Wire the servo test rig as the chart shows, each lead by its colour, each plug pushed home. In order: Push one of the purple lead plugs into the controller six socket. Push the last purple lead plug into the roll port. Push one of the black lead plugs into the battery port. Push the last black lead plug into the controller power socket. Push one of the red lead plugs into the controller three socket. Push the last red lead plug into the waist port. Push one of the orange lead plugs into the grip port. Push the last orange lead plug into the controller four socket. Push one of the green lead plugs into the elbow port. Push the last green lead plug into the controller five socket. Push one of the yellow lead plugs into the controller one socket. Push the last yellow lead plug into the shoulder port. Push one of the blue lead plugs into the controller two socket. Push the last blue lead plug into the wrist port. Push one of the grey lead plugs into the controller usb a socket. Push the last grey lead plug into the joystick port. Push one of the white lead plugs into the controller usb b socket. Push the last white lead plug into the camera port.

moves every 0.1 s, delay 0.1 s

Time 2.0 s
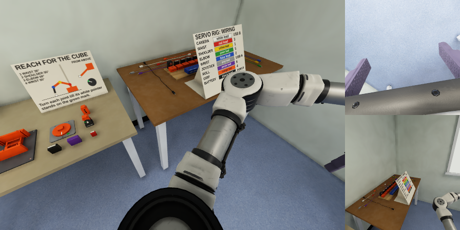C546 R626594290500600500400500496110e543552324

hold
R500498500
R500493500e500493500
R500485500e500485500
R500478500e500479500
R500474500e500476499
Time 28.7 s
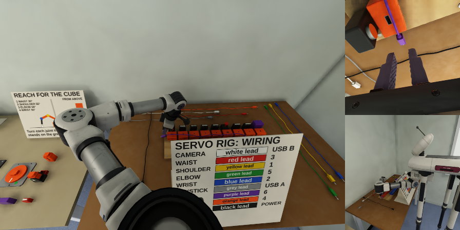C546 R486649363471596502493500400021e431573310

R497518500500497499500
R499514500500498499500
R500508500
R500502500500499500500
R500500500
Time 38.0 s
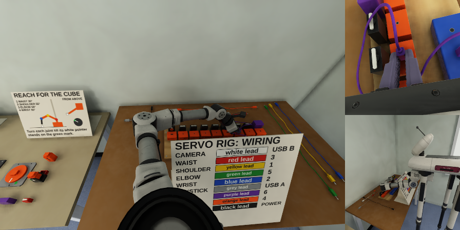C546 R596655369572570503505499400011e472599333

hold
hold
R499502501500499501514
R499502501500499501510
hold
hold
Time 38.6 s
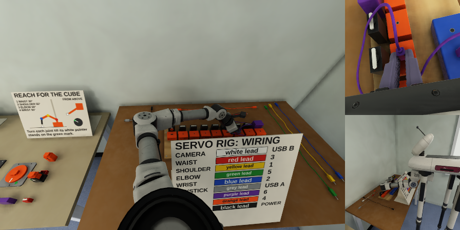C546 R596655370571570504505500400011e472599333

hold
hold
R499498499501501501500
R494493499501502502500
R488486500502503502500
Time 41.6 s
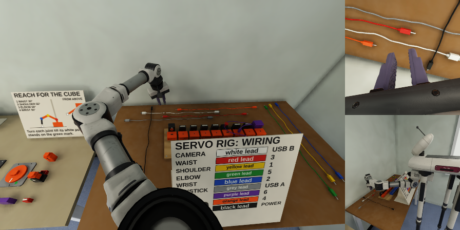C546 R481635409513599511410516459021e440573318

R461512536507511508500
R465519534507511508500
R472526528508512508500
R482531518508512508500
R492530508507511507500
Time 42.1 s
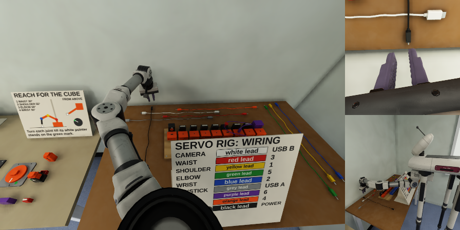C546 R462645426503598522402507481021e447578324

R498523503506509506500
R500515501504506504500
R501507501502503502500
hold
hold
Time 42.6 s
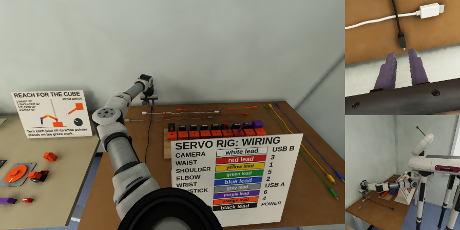C546 R461654427498596529400500493021e446583322

hold
R500505502504500500500
R500509504509501501500
R499512505512501501500
R499511505514501500500
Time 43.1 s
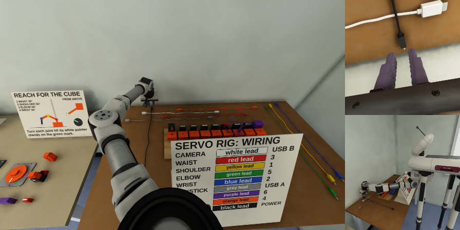C546 R461656428497593537400499494021e444584321

R499511504516501500500
R500511503516501501500
R500512502516501501500
R500512502516501500500
R500512501513501500500
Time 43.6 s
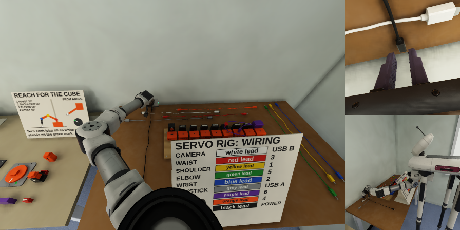C546 R460663430497579562400500495021e435589313

R501511500509501500500
R501507500505501500500
hold
hold
R499501500500500500479
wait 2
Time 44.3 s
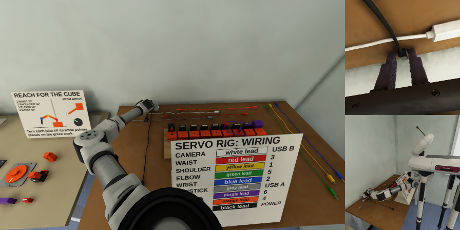C546 R461666431498571571400500497021e433596308

hold
hold
hold
R501499500
R501493500499498500500
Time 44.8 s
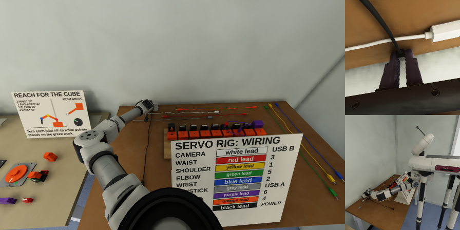C546 R460666430498571571400500497011e432596308

R500484501497496500500
R499473501494491500500
R500465500491486499500
R500461500490484498500
R500460500490484498500
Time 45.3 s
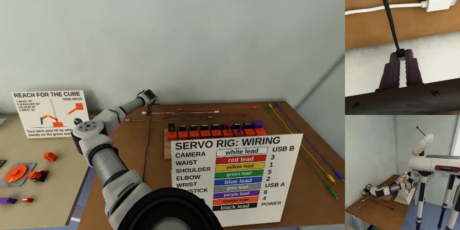C546 R461654430489577562402501481011e434588312

R500460500490484497500
R500460499490484497500
R500461498490484496500
R500461496490484495500
R500462493491484495500
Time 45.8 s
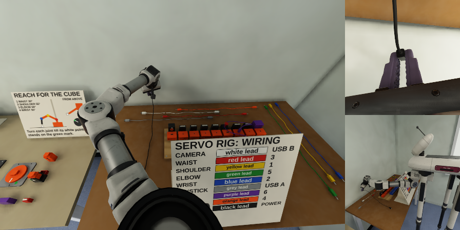C546 R461632430478588542412501453011e442574320

R499463490491484494500
R498464486491484494500
R498464483492485493500
R498467480492484493500
R497468478493484493500
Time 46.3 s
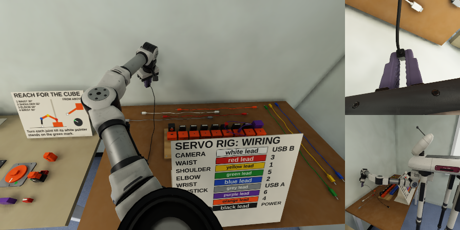C546 R460612422480596521429501429011e448563323

R497471475493484492500
R496473472493484491500
R496475470494484491500e487493489
R497477469495484491500
R497480470495484490500
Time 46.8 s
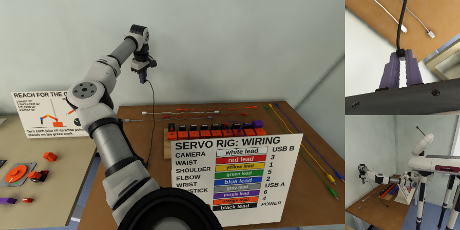C546 R458597408492600505453501412011e445556319

R497482473495485490500
R497486479496487492500
R498491486498490494500
R499496494
R500499498
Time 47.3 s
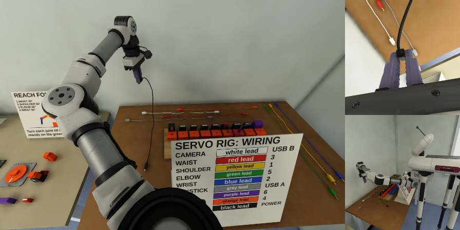C546 R457589397506600499475501403011e437554312

hold
hold
hold
hold
hold
R501493501499496496500
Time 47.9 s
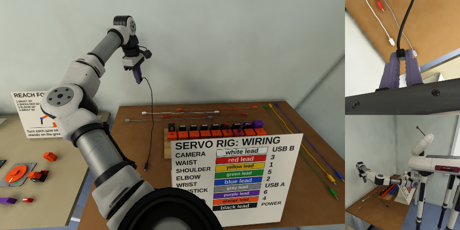C546 R457589396506600499475500403011e437554311

R502484502498492492500
R504476502498490490500
R505470502498488488500
R505467503499487487500
R505468503499486486500
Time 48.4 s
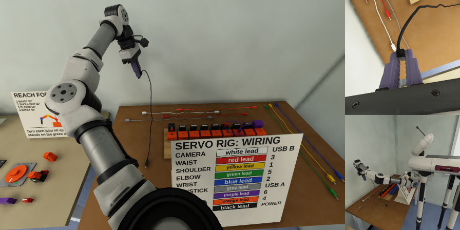C546 R459580397520598498489500401011e440552313

R505468503500486486500
R505467503501487487500
R505467503502487487500
R505469503502487487500
R504476503502489489500
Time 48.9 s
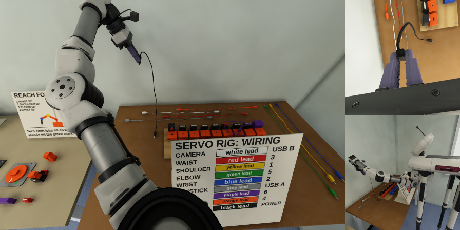C546 R462562399544590507515500401011e442548313

R503484502502492492500
R501492501501496495500
hold
hold
hold
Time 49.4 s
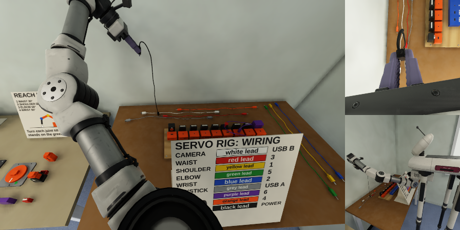C546 R463554400554583515527500404011e440548311

hold
hold
hold
hold
hold
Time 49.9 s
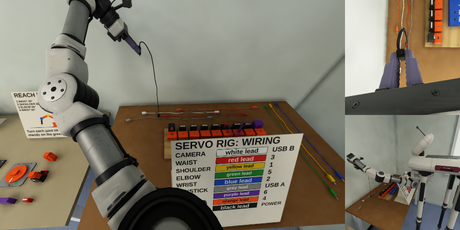C546 R463554400554583515527500404011e440548311

hold
hold
hold
hold
hold
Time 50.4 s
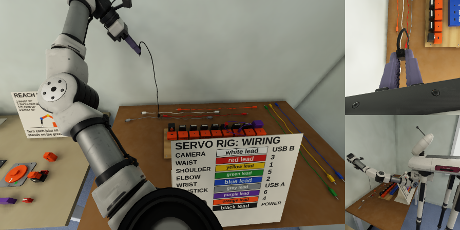C546 R463554400554583515527500404011e440548311

hold
hold
hold
hold
hold
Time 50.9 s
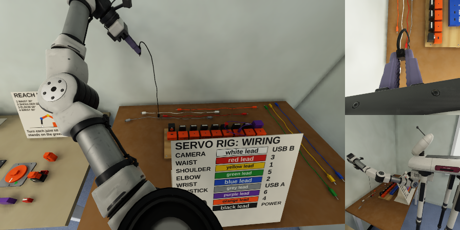C546 R463554400554583515527500404011e440548311

hold
hold
hold
B500498500
B500495500
B500492500
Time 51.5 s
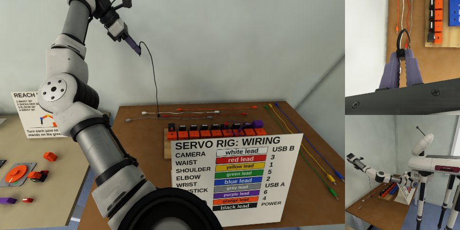C546 R463554400554583515527500404011e440548311

B500489500
B500485500
B500482500
B499480500
B499478500
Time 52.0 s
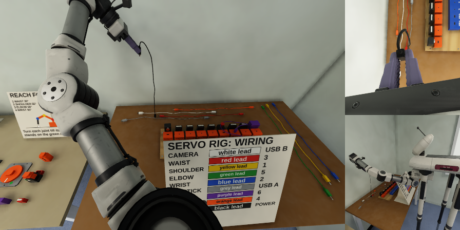C546 R463554400554583515527500404011e440548311

B500475500
R500500500500499500500 B500472500
B500469500
B499467499
B499465499
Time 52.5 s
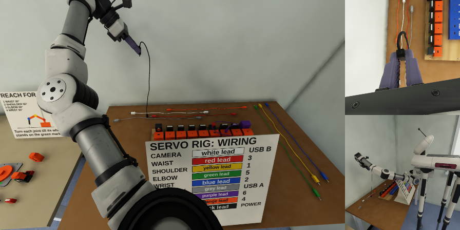C546 R463554400553583515527500404011e440548311

B499463500
B500461500
B500460500
B500459500
B499457500
